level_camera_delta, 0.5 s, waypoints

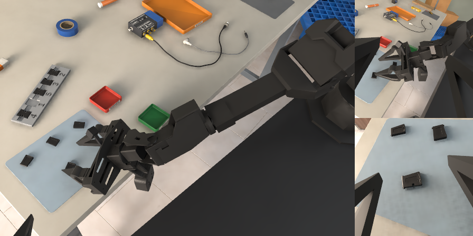R -143 559 283, -80 58 17, 23 3 97, 66. L -155 344 98, 35 18 92, 94 -6 -35, 66. Camera 602, 10 81 58, 99 -12 0

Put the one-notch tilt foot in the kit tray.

R496505500500500500482 L500500500500500500500
